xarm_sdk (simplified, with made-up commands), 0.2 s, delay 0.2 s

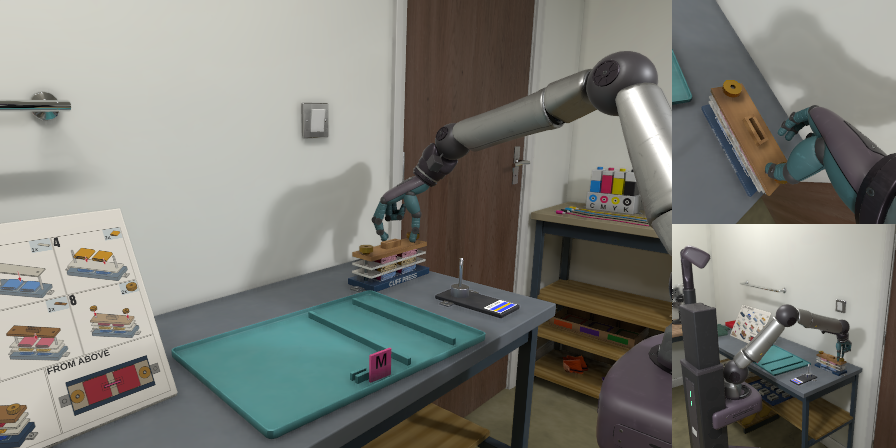R 672 -104 86, -1 0 -100, 87 50 -1, 47, tips 20 12 125, 23 75 126, 6 75 125, -10 40 66, -21 39 59. Base. Camera -50 785 355, 70 -68 -21, -70 -72 0
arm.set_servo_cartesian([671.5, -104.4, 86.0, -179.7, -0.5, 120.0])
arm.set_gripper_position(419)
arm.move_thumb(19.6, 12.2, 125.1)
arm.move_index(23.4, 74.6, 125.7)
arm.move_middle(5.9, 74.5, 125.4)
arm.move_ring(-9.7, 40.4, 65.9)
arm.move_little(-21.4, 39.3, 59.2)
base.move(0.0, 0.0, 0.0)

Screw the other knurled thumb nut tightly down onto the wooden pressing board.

arm.set_servo_cartesian([689.2, -126.3, 85.2, -179.9, -0.3, 120.1])
arm.set_gripper_position(303)
arm.move_thumb(13.5, 25.3, 123.6)
arm.move_index(23.4, 74.5, 125.7)
arm.move_middle(5.9, 74.8, 125.4)
arm.move_ring(-9.8, 40.6, 65.4)
arm.move_little(-20.9, 39.5, 58.4)
